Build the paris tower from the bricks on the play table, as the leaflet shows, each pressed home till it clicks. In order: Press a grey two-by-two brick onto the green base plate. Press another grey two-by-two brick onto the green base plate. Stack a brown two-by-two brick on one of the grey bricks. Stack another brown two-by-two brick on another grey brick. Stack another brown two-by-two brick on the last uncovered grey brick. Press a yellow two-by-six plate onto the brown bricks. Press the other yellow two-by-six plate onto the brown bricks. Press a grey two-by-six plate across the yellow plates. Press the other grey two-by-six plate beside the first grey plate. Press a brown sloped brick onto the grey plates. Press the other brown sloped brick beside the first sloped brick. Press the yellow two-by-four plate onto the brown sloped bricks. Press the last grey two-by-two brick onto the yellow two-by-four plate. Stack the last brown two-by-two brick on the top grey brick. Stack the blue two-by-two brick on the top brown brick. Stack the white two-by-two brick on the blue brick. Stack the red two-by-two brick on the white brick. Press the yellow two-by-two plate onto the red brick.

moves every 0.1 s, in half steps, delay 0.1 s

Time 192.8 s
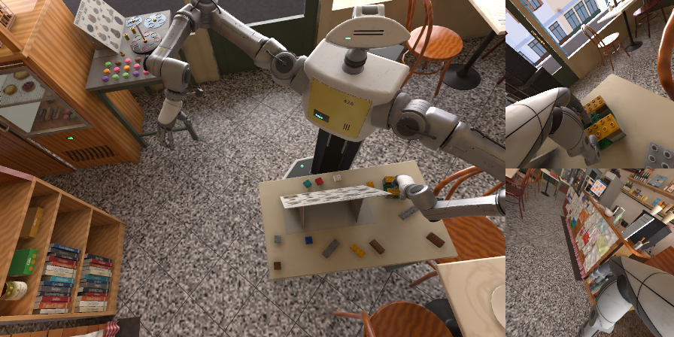C562 R409697392500600500443500418104t509490633i525612635m506613635r489613631e435646499 L638801368500600500496500400013t516470622i518428623m507453580r489457571e680685319

hold
L501482502t500499500i500501500
L504466499500498500500
L509462486500492500500t500496500i501504499m500500498r500500498
L516468471500482500500t500498500i500502500m500500501r500500501
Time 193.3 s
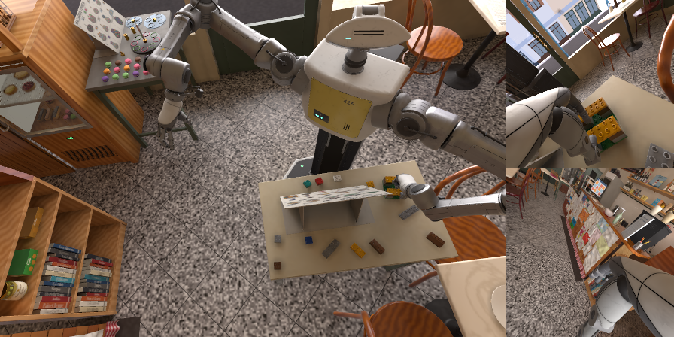C562 R409697392500600500443500418104t509490633i525612635m506613635r489613631e435646499 L638796367500600500498500400012t516469622i518429623m507453580r489457571e682678320

L520482463501474502500t500498500i500502500m500499500r500499500
L522496459501468502500m500500501r500500501
L523508458500466500500
L523512458497464500500m500500501
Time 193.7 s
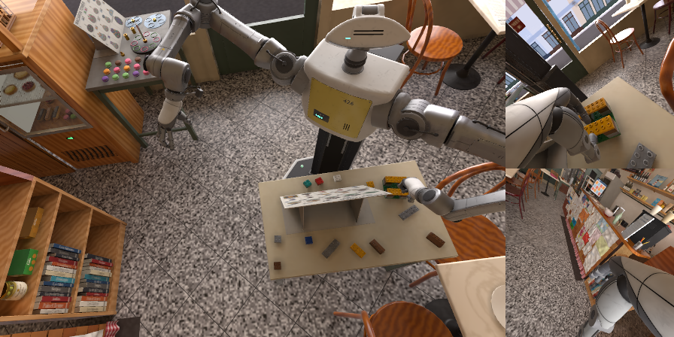C562 R409697392500600500443500418104t509490633i525612635m506613635r489613631e435646499 L642793359500600501518501402009t517467622i518431623m507453580r489456571e684669324

L523516460498464501500
L522518463498466501500
L520520467497470500500
L517524472497474500500
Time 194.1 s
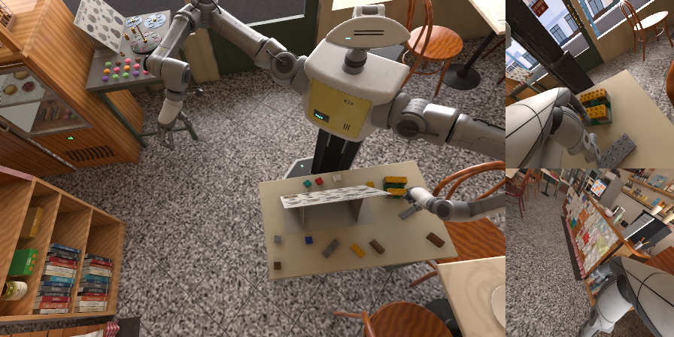C562 R409697392500600500443500418104t509490633i525612635m506613635r489613631e435646499 L646796350500600501542501409009t517467622i518431623m507453580r489457571e685668326

L511530482498482501500
L507532490498488501500
L504526495
L502516499
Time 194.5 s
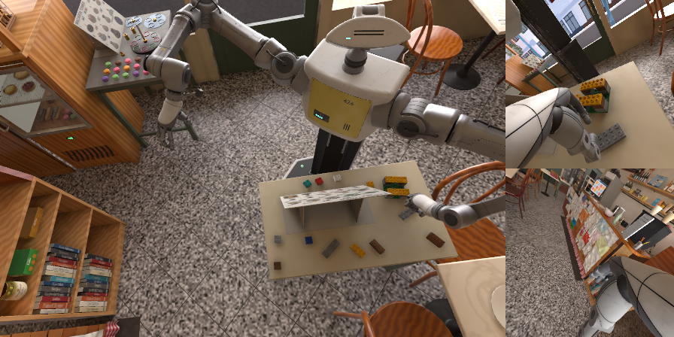C562 R409697392500600500443500418104t509490633i525612635m506613635r489613631e435646499 L649802346500600501553501415009t517467622i518431623m507453580r489457571e686673326

L501506502
hold
hold
hold
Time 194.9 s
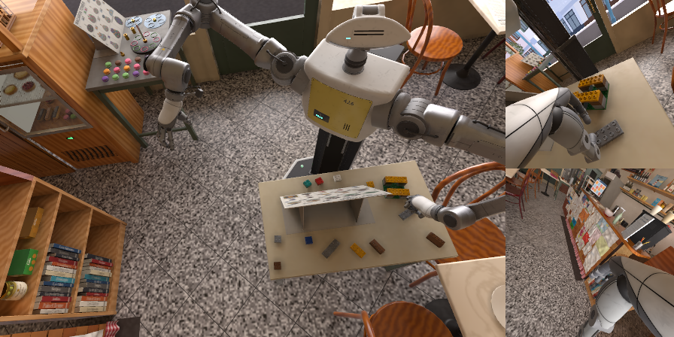C562 R409697392500600500443500418104t509490633i525612635m506613635r489613631e435646499 L649804346500600500553501415009t517467622i518431623m507453580r489457571e686673326

L501510502
L501520502500502500500
L500526503
L501528502e496524491
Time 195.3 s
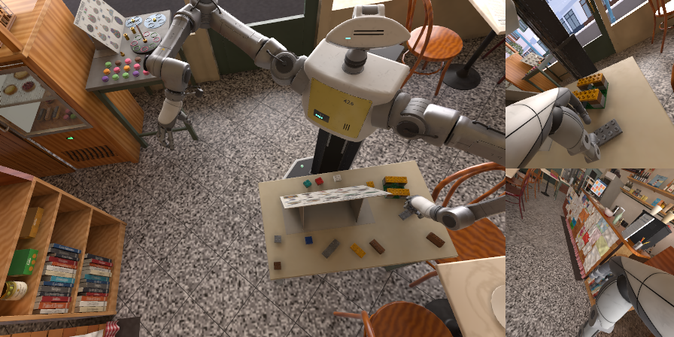C562 R409697392500600500443500418104t509490633i525612635m506613635r489613631e435646499 L649807346500600501553501415009t517467622i518431623m507453580r489457571e686677325

L501526502
L500522500
L500518503
L501512502t500499500i500501500
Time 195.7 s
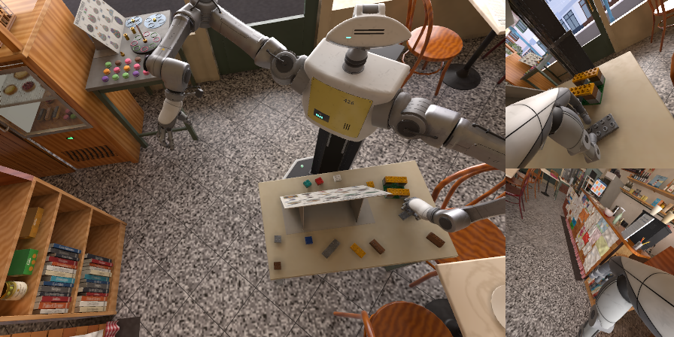C562 R409697392500600500443500418104t509490633i525612635m506613635r489613631e435645499 L649812346500600501553501415009t517467622i518431623m507453580r489457571e685682324

L501506502t501496500i501505500
hold
Lt501496500i501505500
L501500502t500499500i500501500
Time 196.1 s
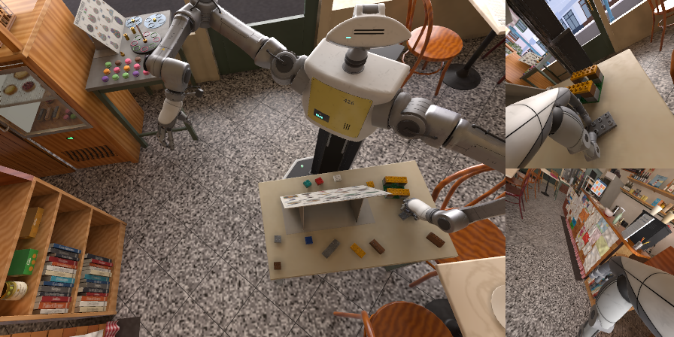C562 R409697392500600500443500418104t509490633i525612635m506613635r489613631e435645499 L649814346500600501553501415005t517465622i519434624m507453580r489457571e685683324

Lt500497499i500504498m500500499r500500499
Lt501494498i501507497m500500496r500500497
L501500502t501492497i501508496
L501494502t501495499i501505498m500500496r500500497
L501488502t500496499i500504498m500500497r500500497
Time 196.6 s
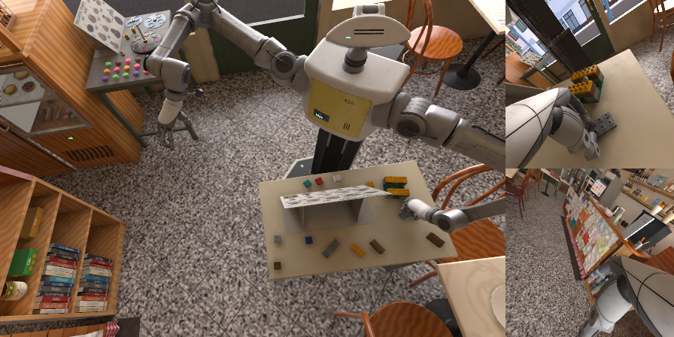C562 R409697392500600500443500418104t509490633i525612635m506613635r489613631e435645499 L649814346500600501553501415005t517465622i518434624m507453577r489457569e685683324

L500482503t500497499i500503499m500500497r500500497
L500476503m500500497r500500497
L501468502r500499498
L500460500t500497499m500499499
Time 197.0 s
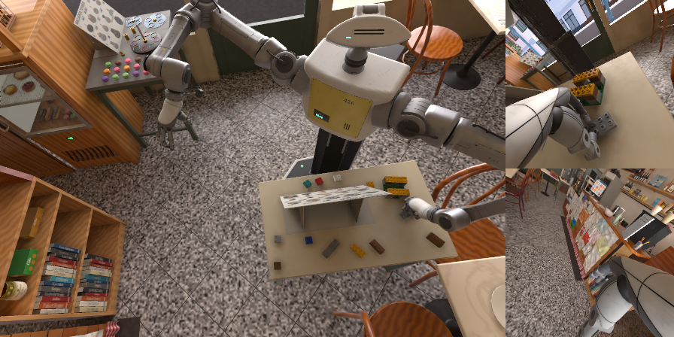C562 R409697392500600500443500418104t509490633i525612635m506613635r489613631e435645499 L649809346500600500553500415005t517465622i518434624m507453573r489457565e685678325

L500452500
L501448502
L500456503
L500470503t500496499i501504498r500499500
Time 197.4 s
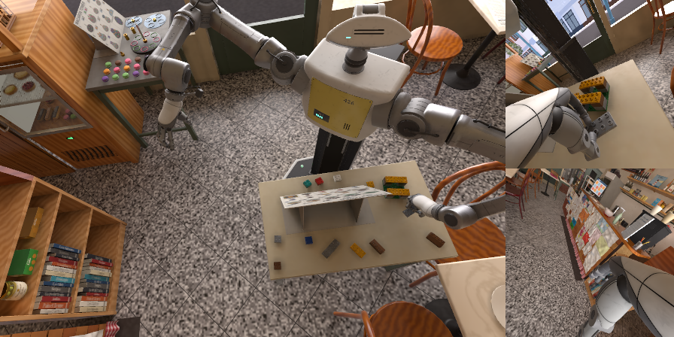C562 R409697392500600500443500418104t509490633i525612635m506613635r489613631e435645499 L649799346500600500553500415006t517465622i518434624m507452572r489456564e685668326

L501484502t500497499i501503498m500500499r500499499
Lt500497499
Lt500497499
Lt500497499i500503499m500500501r500500501
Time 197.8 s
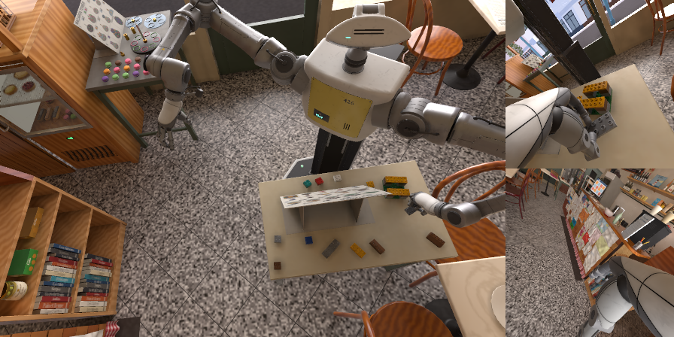C562 R409697392500600500443500418104t509490633i525612635m506613635r489613631e435645499 L649796346500600500553500415006t517465622i519434623m507452571r489455563e685666327

L501498502
R501490502 L501490502
R501474502e499482498 L500474500e497476500
R500458503e499464498 L500458500e499460498
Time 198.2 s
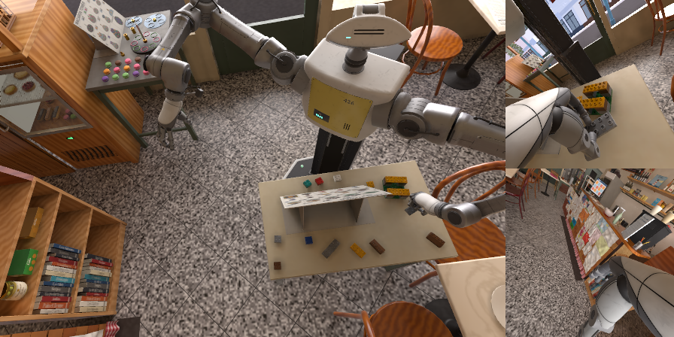C562 R409696392500600500443500418104t509490633i525612635m506613635r489613631e435644499 L649795346500600500553500415006t517465622i518434624m507452572r489455564e685663327

R501448504e499454498 L500448503e500450500
R502446503e499456498 L501448504e500448503
R501452502e499458498 L501454502e500454500
R501458502e499460498 L501460502e500460500
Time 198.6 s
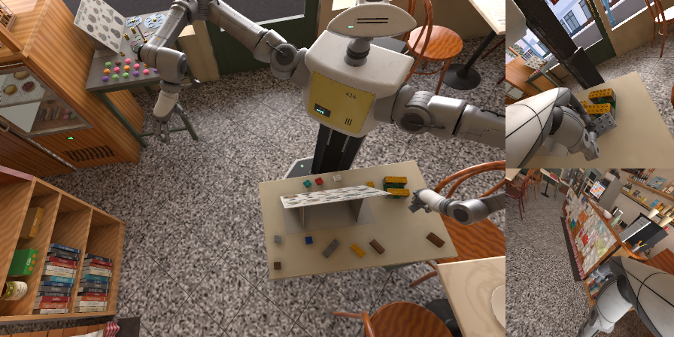C562 R409685392500600500443500418104t509490633i525612635m506613635r489613631e435634499 L649784346500600500553500415006t517465622i518434624m507452572r489455564e685652327

R501460502e499460498 L501462502e500462500
R500470503e499462498 L501470502e500470497
R500484503e499474498 L501484502e500484497
hold
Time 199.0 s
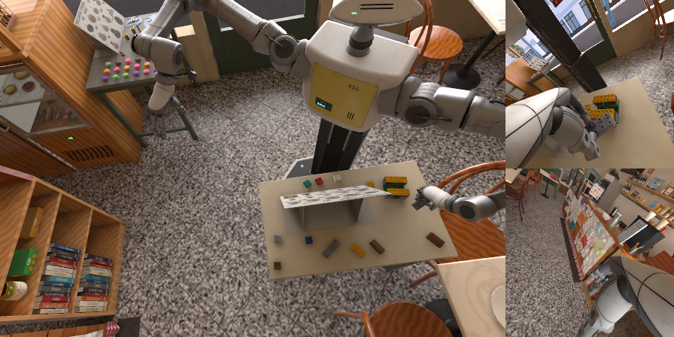C562 R409678392500600500443500418104t509490633i525612635m506613635r489613631e435627499 L649777346500600500553500415006t517465622i518434624m507452572r489455564e685646327

hold
hold
R502498503
hold
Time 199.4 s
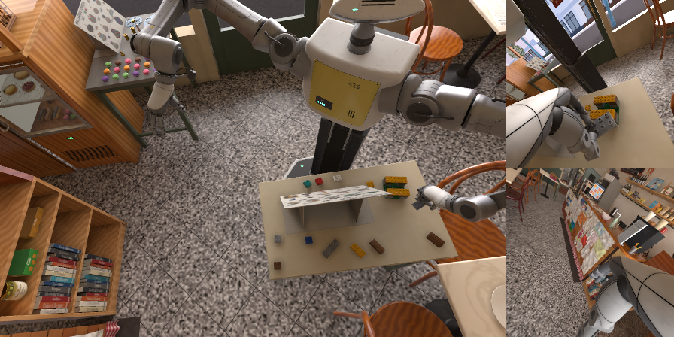C562 R409678392500600500443500418104t509490633i525612635m506613635r489613631e435627499 L649777346500600500553501415006t517465622i518434624m507452572r489455564e685647327

B493498500
B479494499
Lt500496499 B464490499
L504494515497500500500 B454487499
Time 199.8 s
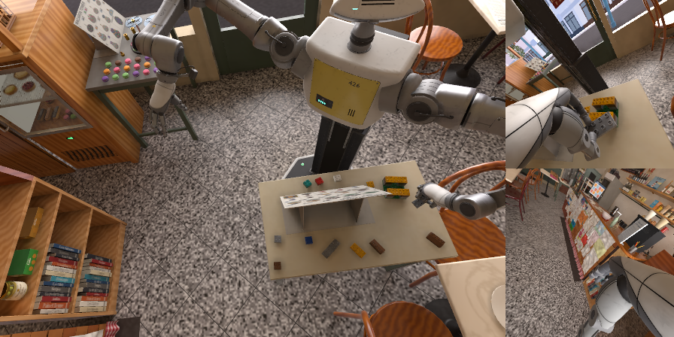C562 R411678398500600501443501418104t509490633i525612635m506613635r489613631e439626508 L651777352500600501552501415006t517465622i518434624m507452572r489455564e688646335

B450485499
B451485499
B459488500
B471492500
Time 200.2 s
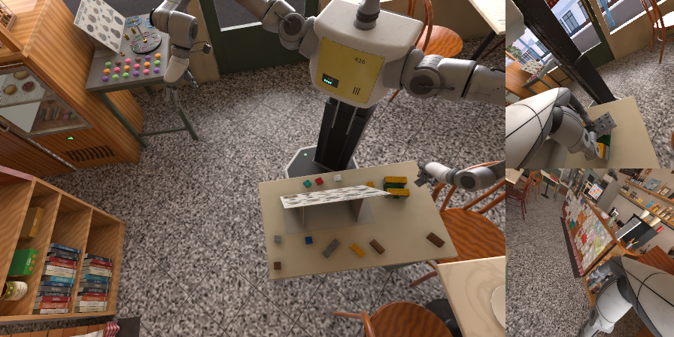C562 R419677423500600499442499418104t509490633i525612635m506613635r489613631e445627528 L658776375500600499552499415005t517464622i518434624m507452572r489455564e695646354

B487496500
hold
L500502493
hold
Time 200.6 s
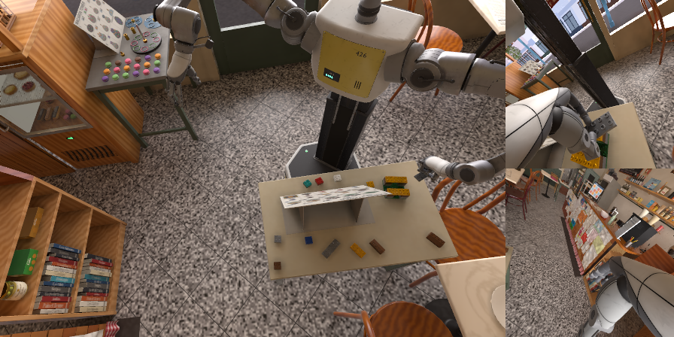C562 R419678424500600500442500418104t509490633i525612635m506613635r489613631e446627531 L659777377500600500552500415005t517464622i518434624m507452572r489455564e696646358

hold
hold
hold
hold
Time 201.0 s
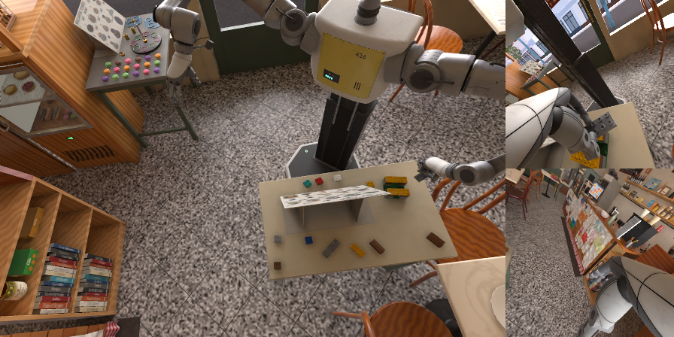C562 R420678425500600500442500418104t509490633i525612635m506613635r489613631e447626531 L659777377500600500552500415005t517464622i518434624m507452572r489455564e696646358

hold
hold
L494502502
L488504504
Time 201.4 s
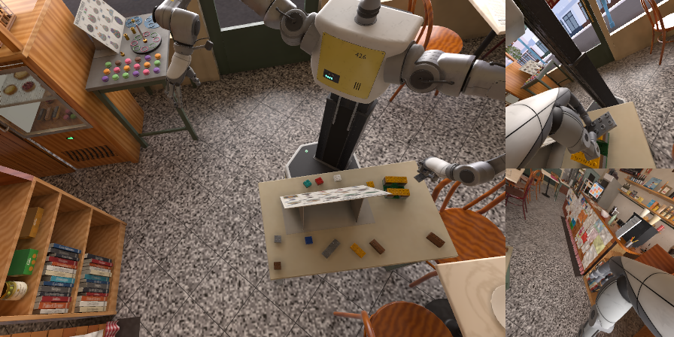C562 R419678424500600500442500418104t509490633i525612635m506613635r489613631e446627531 L658777377500600500552500415005t517464622i518434624m507452572r489455564e696647358

L481506502t500496498
L474508499500498500500t500496498
L469510498500492500500t500496498
L470512500500486500500t500497499
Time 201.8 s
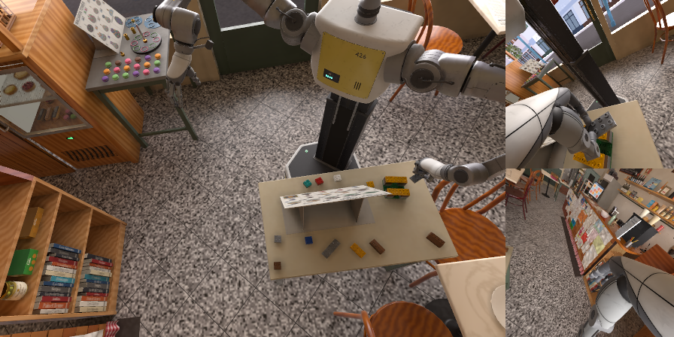C562 R419678424500600500442500418104t509490633i525612635m506613635r489613631e446627531 L653779377500600500554500416005t517464622i518433624m507452572r489455564e695650356

L476510501498480501500t500497499
L478508501500474503500t500497499
L480506500498470501500t499496499i501505499m500500499r500500499
L480506500500466500500t499495498i501505498
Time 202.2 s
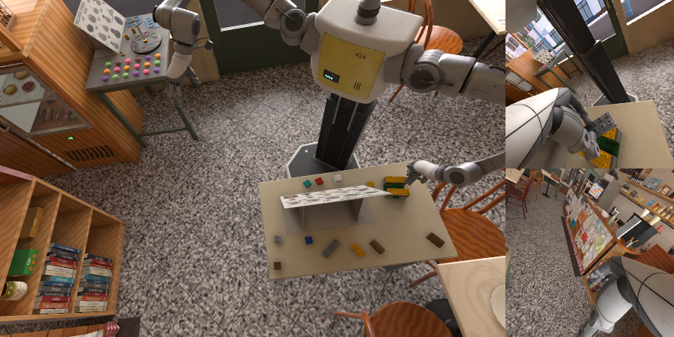C562 R419678424500600500442500418104t509490633i525612635m506613635r489613631e446627531 L648781376500600500569500428005t517464622i518433624m507452572r489455564e696653357

L478508501500462500500t499494498i501506498m500500498r500500498
L480508500498462501500t499493498i501507497m500499497r500499498
L480508500498464501500t499493498i501508497r500499498
L480510500497464500500t500492497r500499498
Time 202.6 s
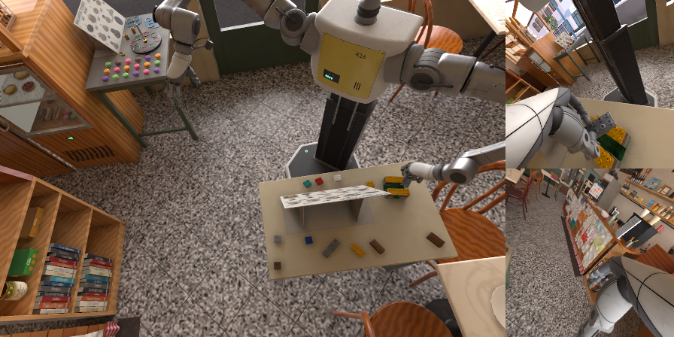C562 R419678424500600500442500418104t509490633i525612635m506613635r489613631e446627531 L643783376500600501586501449006t517464622i518434624m507451569r489454562e699655360

L478510501497464500500t500492497m500500499
L481510502498464501500t500492497m500500499
L481512502498464501500t500492497i502508496
L484514499497464500500t500492498
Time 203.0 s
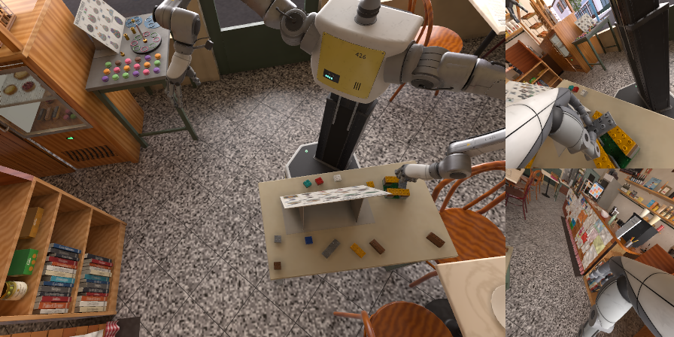C562 R419678424500600500442500418104t509490633i525612635m506613635r489613631e446627531 L638786376499600501597501474006t517464622i518434624m507451568r489453561e706662372

L484514499497466500500t500492498
L487516500497470500500t499492497
L490522500497478500500t500492497
L493528500497486500500t500492497
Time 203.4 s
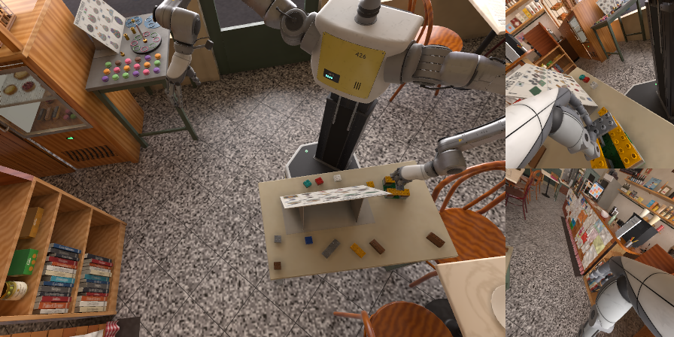C562 R419678424500600500442500418104t509490633i525612635m506613635r489613631e446627531 L636790376500600501600500496006t517464622i519434624m507451568r489453561e712672387

L494524499t500492497
L500516500500498500500t500492497
Lt500492497
Lt500492497
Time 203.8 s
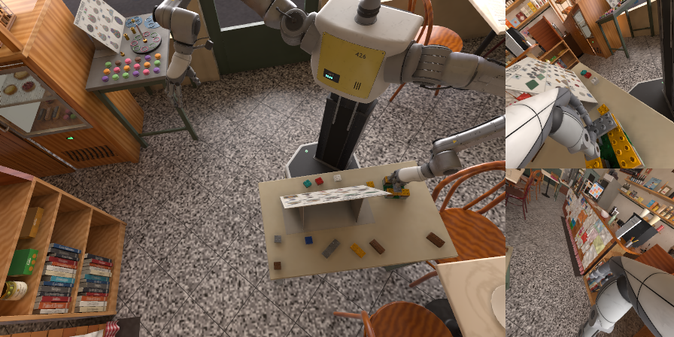C562 R419678424500600500442500418104t509490633i525612635m506613635r489613631e446627531 L635794376500600501600500499006t517464622i519434624m507451568r489453561e712676389

Lt500492497
Lt500492497
L501502502t500493498
L501510502t500493498i501507497
L502518499t500494498
